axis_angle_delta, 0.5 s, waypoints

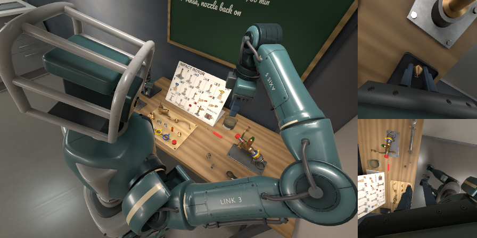R 358 -160 505, 1 0 -100, -80 -60 0, 28. L 467 592 18, 0 0 -100, -57 82 0, 23. Base. Camera -25 -334 850, 46 50 -73, 78 -62 7

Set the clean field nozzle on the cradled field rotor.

right position: 0.0 0.0 0.0
left position: 0.2 -1.9 5.8; rotation: 0.02 -0.03 1.00 1.5; gripper: 0.0
